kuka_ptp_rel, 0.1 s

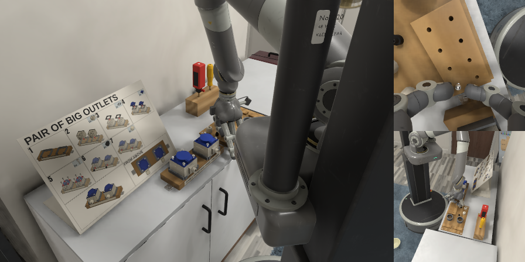R joints -42 54 -30 117 57 32 116, 515 145 25, 0 0 -100, -96 -30 0, 15, tips 0 -20 158, 30 124 157, 0 18 160, -30 124 157. Torso joints 779. Base. Camera -335 336 674, 81 -8 -58, -10 -99 -1

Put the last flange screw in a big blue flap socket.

GRIP(5.3)
SET_thumb({thumb_x 0.0, thumb_y 1.0, thumb_z 0.0})
SET_middle({middle_x 0.0, middle_y -1.0, middle_z 0.0})
